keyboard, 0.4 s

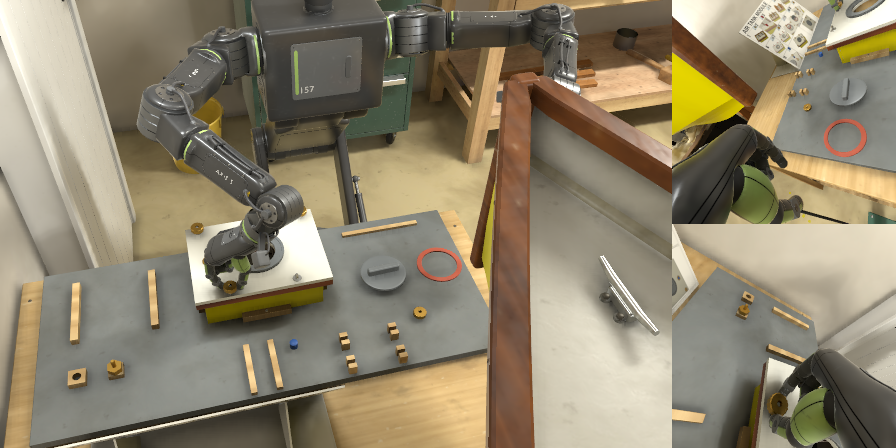R -195 963 814, 0 100 -1, -100 0 7, 10, tips 13 29 125, 16 62 125, 7 45 63, -10 43 56, -22 42 51. L 370 904 999, 0 100 -1, 54 1 84, 22, tips 15 -21 124, 15 -73 125, 7 -43 74, -10 -40 66, -21 -39 60. Base. Camera 1095, 1 70 71, 100 -1 0

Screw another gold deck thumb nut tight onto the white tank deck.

R> d1 r1 s1 e25 x10 L> x1
